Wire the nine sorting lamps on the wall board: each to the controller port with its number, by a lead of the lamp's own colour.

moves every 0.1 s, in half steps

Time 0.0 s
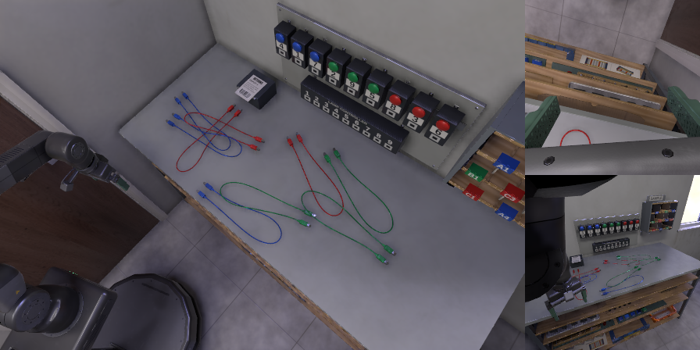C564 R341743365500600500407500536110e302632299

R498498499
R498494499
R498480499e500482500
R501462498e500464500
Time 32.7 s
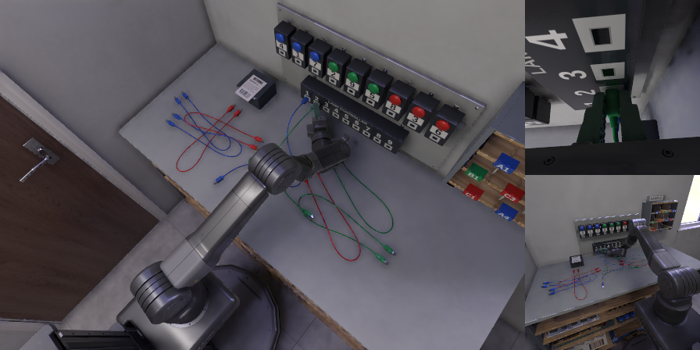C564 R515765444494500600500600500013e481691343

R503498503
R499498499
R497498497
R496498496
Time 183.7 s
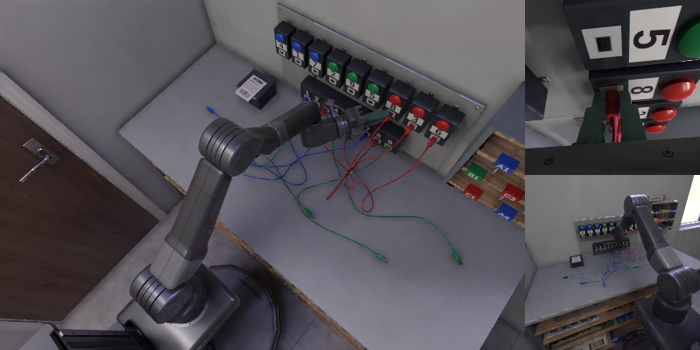C564 R566723399598499520500400499013e459658341

R497498497
R497498497
R497498497
hold
hold
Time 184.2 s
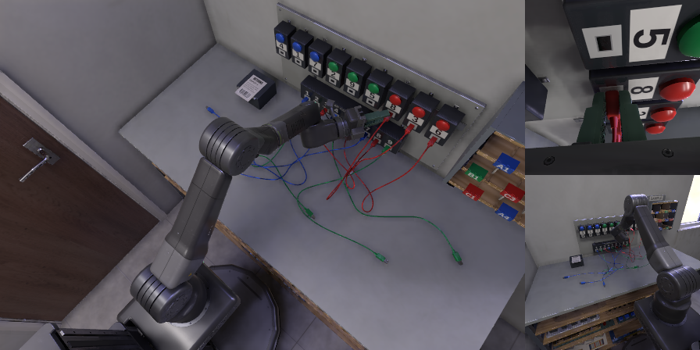C564 R566723399598499521499400499013e459657341

R497498497501500501517
hold
R497498497500500500500
hold
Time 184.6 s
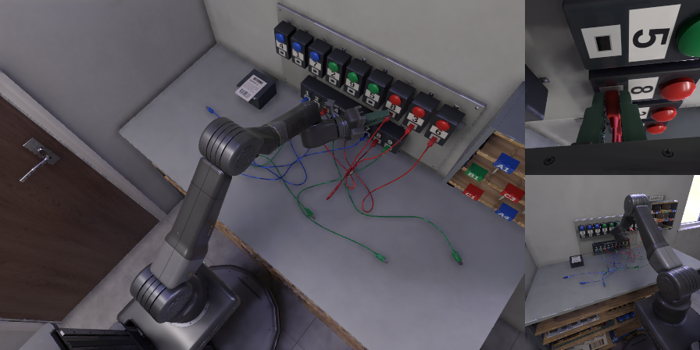C564 R566723399598500521500400499023e459657341

hold
hold
R479498495500500500477
R448498488
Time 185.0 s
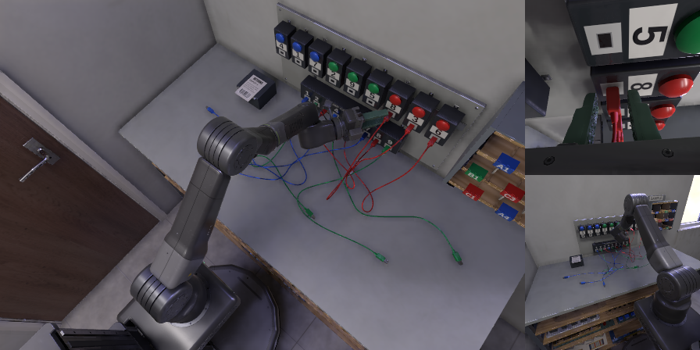C564 R564724398598500521500400499030e458656341

R419494476504502502500
R404488463511504509500
R415472442520510517500
R439450421530516518500
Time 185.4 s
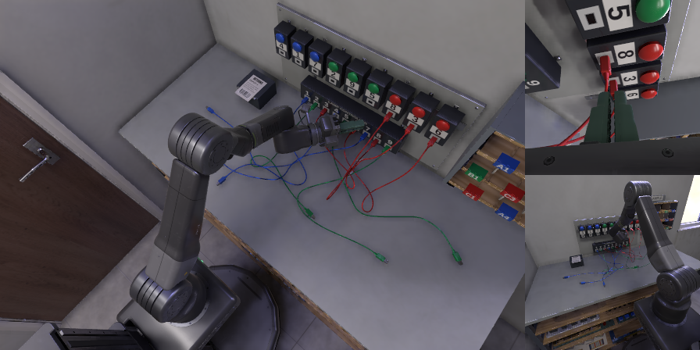C564 R544719388598505516508401487004e447645336

R465438402536520519500
R484436393539522519500
R501444388539526516500
R514456385540530515500
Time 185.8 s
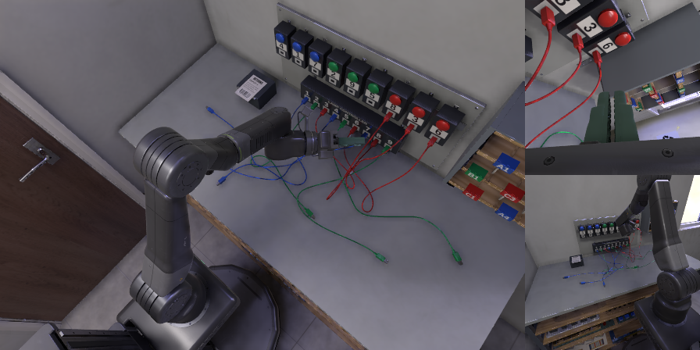C564 R542707365599515502515411458004e439630319

R531474383540534515500
R547492385539536513500
R560516397538536512500
R569540410535536512500
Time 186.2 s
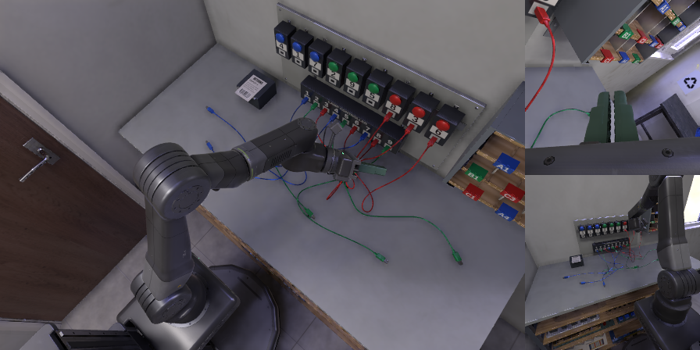C564 R553707342595527482508429430004e442627308

R576558426532534511500
R575570440529530511500
R576578453528526510500
R575584461525524507500
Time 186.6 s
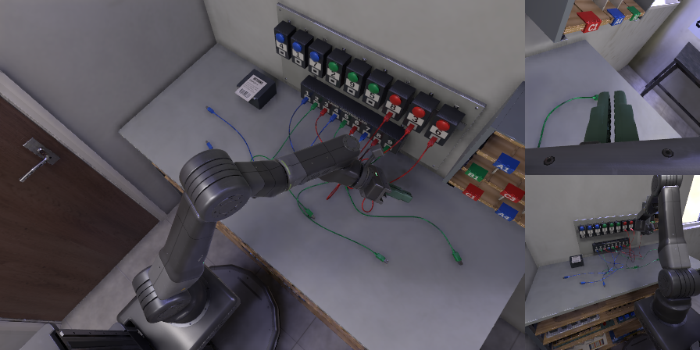C564 R571724329586540470495446416004e458636308

R574588471524522505500
R573590479524520505500
R571590486522520504500
R570590491524518503500
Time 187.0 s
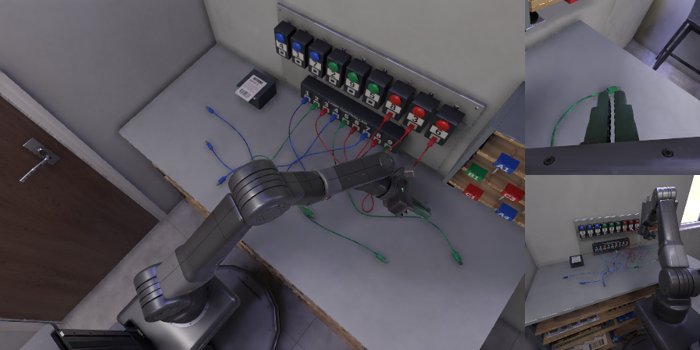C564 R588744325579549464483461409004e476651310

R572592496527516500500
R572592499527516497500
R570588506529516496500
R569582510530516494500
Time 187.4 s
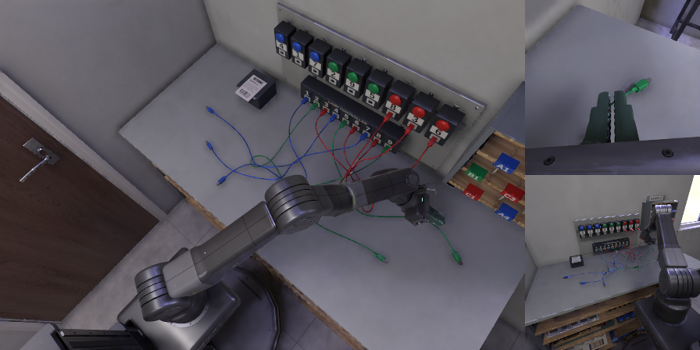C564 R604765325575556465470482406004e491672311

R560566513530514494500
R547544514529512493500
R529520511522508494500
R510506508510502496500
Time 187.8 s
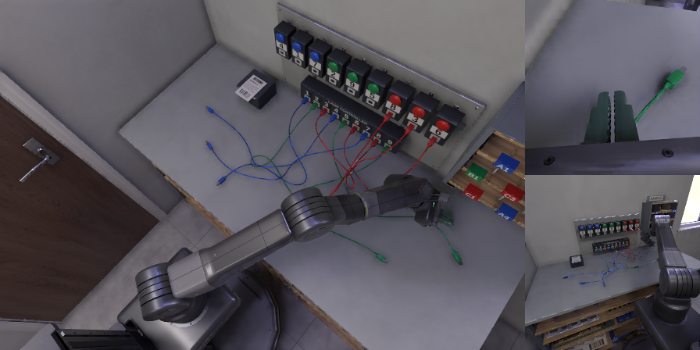C564 R613774328575559469462499408004e499687310

hold
hold
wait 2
R497496500
R496494501
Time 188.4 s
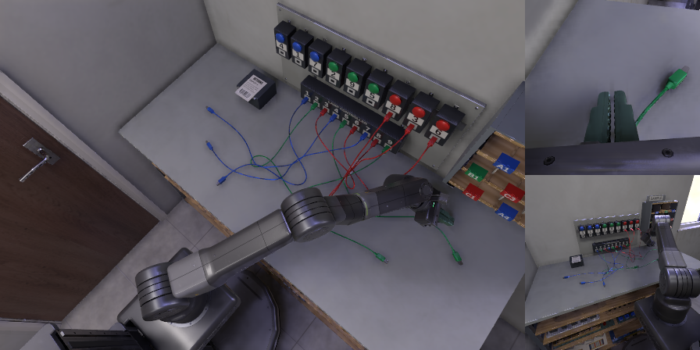C564 R613774328575559470462500407004e499687310

hold
hold
hold
R510524491
R522550480
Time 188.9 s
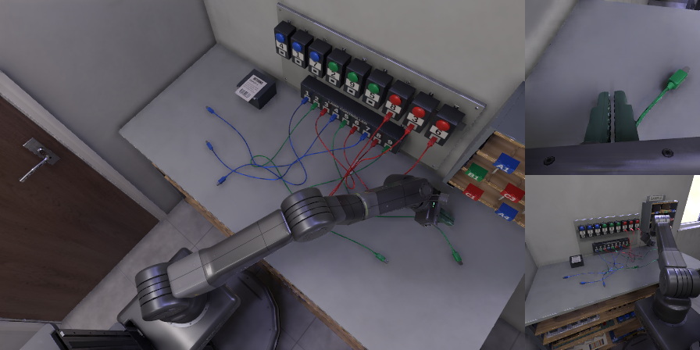C564 R614775327575559470463500407004e500689310

R520554474
R507534475
R486516470
R464506460
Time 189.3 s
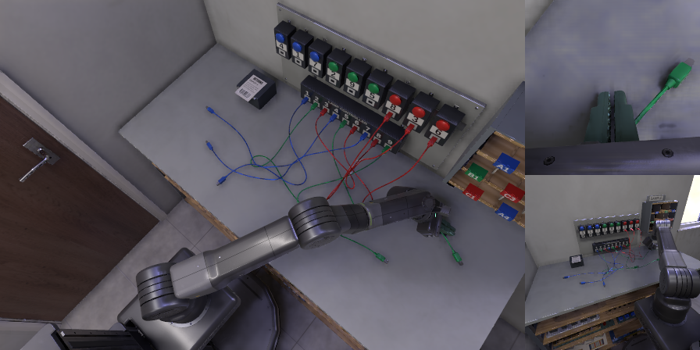C564 R616785321575559470462500407004e502694307

R450498451
R443496446
R444498448
R447498456
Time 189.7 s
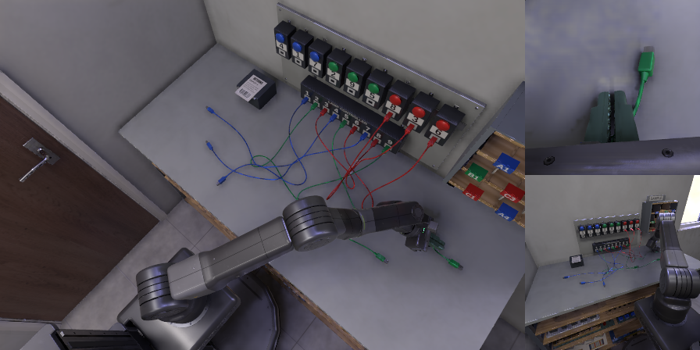C564 R605785310575558470463500407004e499682303

R459496470
R475490482500502500526
R489468494
R499440501
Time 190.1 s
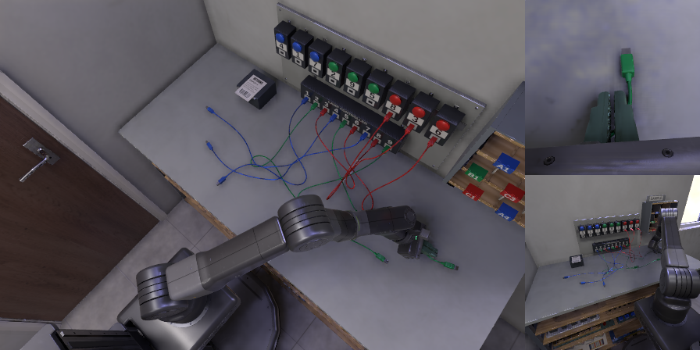C564 R599782306575558470462500407009e497676302

R504426504
R506428503
R504454502
hold
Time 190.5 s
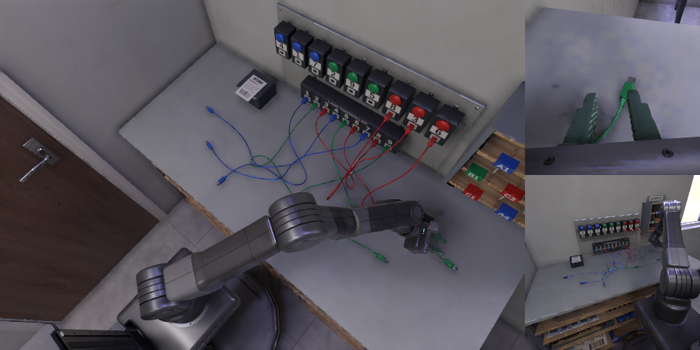C564 R601768307575559469462500408030e493668300

hold
hold
R510510488503512503497
R524522476504524507500
